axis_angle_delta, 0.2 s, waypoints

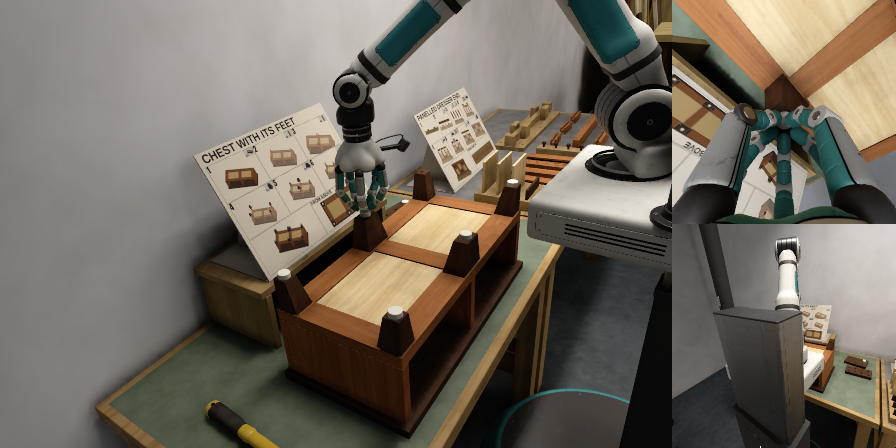R 506 256 1006, 0 0 -100, 0 100 0, 18, tips 0 -18 146, 15 -5 145, 9 13 145, -9 13 145, -15 -5 145. Base. Camera -118 988 1457, 62 -64 -46, -75 -65 -11

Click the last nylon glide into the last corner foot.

position: 0.6 -1.3 1.7; rotation: -0.25 -0.15 -0.96 0.9; gripper: 3.9; thumb: 0.0 -0.9 0.1; index: 1.0 -0.3 0.2; middle: 0.7 0.9 0.2; ring: -0.6 0.9 0.2; little: -1.2 -0.4 0.2
base: -0.1 0.0 0.0
